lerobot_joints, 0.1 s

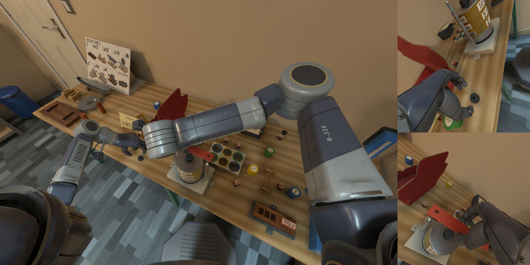R joints -9 96 -99 99 65 -104 128, 387 67 253, 1 -1 -100, 93 -37 1, 20, tips 15 29 124, 24 65 125, 6 65 125, -10 42 56, -22 42 51. L joints 73 42 -68 72 75 -84 -80, 449 339 64, 0 0 -100, -39 92 0, 48, tips 15 -15 124, 23 -79 126, 6 -78 126, -10 -40 66, -22 -39 60. Torso joints 640. Base. Camera 108 9 713, 60 5 -80, 8 -100 0
{"right_j1.pos": -9.1, "right_j2.pos": 95.9, "right_j3.pos": -99.2, "right_j4.pos": 98.8, "right_j5.pos": 65.2, "right_j6.pos": -103.9, "right_j7.pos": 127.6, "right_grip.pos": 21, "right_thumb_x.pos": 15.1, "right_thumb_y.pos": 29.5, "right_thumb_z.pos": 124.2, "right_index_x.pos": 23.6, "right_index_y.pos": 64.7, "right_index_z.pos": 125.2, "right_middle_x.pos": 6.0, "right_middle_y.pos": 64.6, "right_middle_z.pos": 125.1, "right_ring_x.pos": -10.0, "right_ring_y.pos": 42.1, "right_ring_z.pos": 56.0, "right_little_x.pos": -21.9, "right_little_y.pos": 42.0, "right_little_z.pos": 50.8, "left_j1.pos": 73.0, "left_j2.pos": 42.1, "left_j3.pos": -67.8, "left_j4.pos": 72.4, "left_j5.pos": 74.6, "left_j6.pos": -83.6, "left_j7.pos": -80.2, "left_grip.pos": 50, "left_thumb_x.pos": 14.8, "left_thumb_y.pos": -15.3, "left_thumb_z.pos": 124.4, "left_index_x.pos": 23.4, "left_index_y.pos": -78.7, "left_index_z.pos": 125.7, "left_middle_x.pos": 5.9, "left_middle_y.pos": -78.2, "left_middle_z.pos": 125.5, "left_ring_x.pos": -10.1, "left_ring_y.pos": -40.1, "left_ring_z.pos": 66.2, "left_little_x.pos": -21.6, "left_little_y.pos": -38.9, "left_little_z.pos": 59.9, "t1.pos": 639.6, "forward.pos": 0.0, "left.pos": 0.0, "turn_left.pos": 0.0}

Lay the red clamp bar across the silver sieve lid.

{"right_j1.pos": -10.3, "right_j2.pos": 97.0, "right_j3.pos": -103.2, "right_j4.pos": 97.9, "right_j5.pos": 66.8, "right_j6.pos": -100.1, "right_j7.pos": 130.1, "right_grip.pos": 6, "right_thumb_x.pos": 18.1, "right_thumb_y.pos": 56.5, "right_thumb_z.pos": 113.6, "right_index_x.pos": 21.8, "right_index_y.pos": 52.0, "right_index_z.pos": 121.0, "right_middle_x.pos": 5.5, "right_middle_y.pos": 50.8, "right_middle_z.pos": 119.2, "right_ring_x.pos": -10.4, "right_ring_y.pos": 41.6, "right_ring_z.pos": 56.7, "right_little_x.pos": -21.6, "right_little_y.pos": 42.0, "right_little_z.pos": 50.6, "left_j1.pos": 73.0, "left_j2.pos": 42.1, "left_j3.pos": -67.8, "left_j4.pos": 72.7, "left_j5.pos": 74.7, "left_j6.pos": -83.7, "left_j7.pos": -80.0, "left_grip.pos": 50, "left_thumb_x.pos": 14.8, "left_thumb_y.pos": -15.4, "left_thumb_z.pos": 124.4, "left_index_x.pos": 23.5, "left_index_y.pos": -79.0, "left_index_z.pos": 125.7, "left_middle_x.pos": 5.9, "left_middle_y.pos": -78.2, "left_middle_z.pos": 125.5, "left_ring_x.pos": -10.1, "left_ring_y.pos": -40.1, "left_ring_z.pos": 66.0, "left_little_x.pos": -21.4, "left_little_y.pos": -39.0, "left_little_z.pos": 59.5, "t1.pos": 638.8, "forward.pos": 0.0, "left.pos": -0.1, "turn_left.pos": 0.0}
